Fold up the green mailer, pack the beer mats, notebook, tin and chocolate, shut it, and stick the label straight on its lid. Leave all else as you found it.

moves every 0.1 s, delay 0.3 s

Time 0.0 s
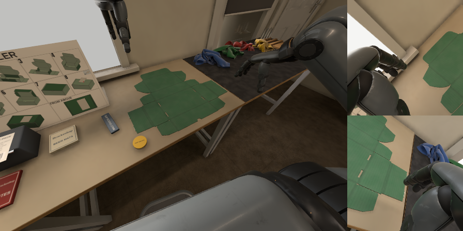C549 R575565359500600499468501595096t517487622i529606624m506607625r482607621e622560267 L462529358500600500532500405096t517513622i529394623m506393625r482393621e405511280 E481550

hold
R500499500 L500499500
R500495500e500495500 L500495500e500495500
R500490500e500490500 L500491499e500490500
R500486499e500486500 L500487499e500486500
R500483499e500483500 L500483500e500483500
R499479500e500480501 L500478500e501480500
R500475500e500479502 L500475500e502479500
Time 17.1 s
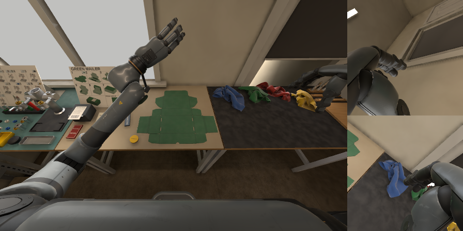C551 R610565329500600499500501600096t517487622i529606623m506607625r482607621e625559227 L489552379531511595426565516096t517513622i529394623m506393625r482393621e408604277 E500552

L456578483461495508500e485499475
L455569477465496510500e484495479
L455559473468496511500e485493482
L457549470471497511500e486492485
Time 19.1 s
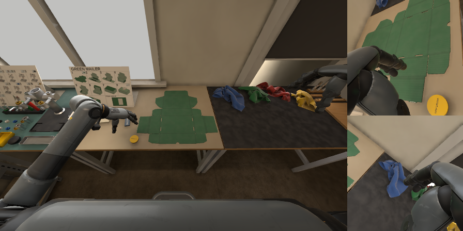C551 R610565329500600499500501600096t517487622i529606623m506607625r482607621e625560227 L434630341492600495418491443096t517513622i529394623m506393625r482393621e390599249 E500552

L499534495497525508500
L499534495497522507500
L499535495498518506500
L500538497499510503500
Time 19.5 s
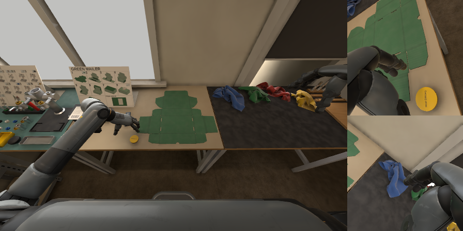C551 R610565329500600499500501600096t517487622i529606623m506607625r482607621e625560227 L433643338480598495406479474096t517513622i529394623m506393625r482393621e389597254 E500552

L500538499500503501500
L500524500
L500508500
hold
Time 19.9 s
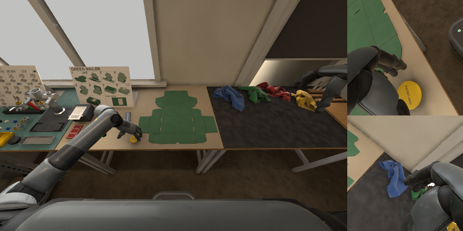C551 R610565329500600499500501600096t517487622i529606623m506607625r482607621e625560227 L433661337474596497404474491096t517513622i529394623m506393625r482393621e392599257 E500552

hold
hold
L500500500
L500502500
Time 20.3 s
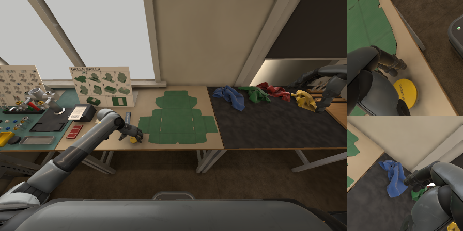C551 R610565329500600499500501600096t517487622i529606623m506607625r482607621e625560227 L433661337474596498404474491096t517513622i529394623m506393625r482393621e392599257 E500552

L500505500
L500506500
L500505500
L500505500
L500500500
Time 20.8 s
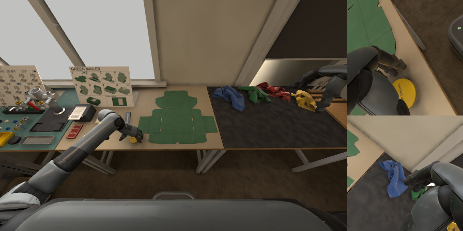C551 R610565329500600499500501600096t517487622i529606623m506607625r482607621e625560227 L433663337474597497404474491096t517513622i529394623m506393625r482393621e392599257 E500552

hold
hold
hold
hold
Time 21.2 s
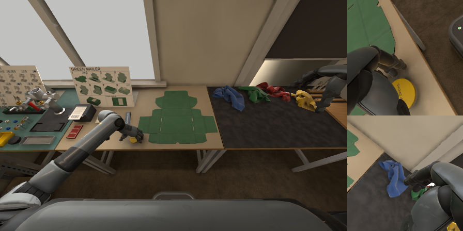C551 R610565329500600499500501600096t517487622i529606623m506607625r482607621e625560227 L433663337474597498404474491096t517513622i529394623m506393624r482393621e393600257 E500552

hold
L499499500
L496498500
L488499499
L481499499
L477499500
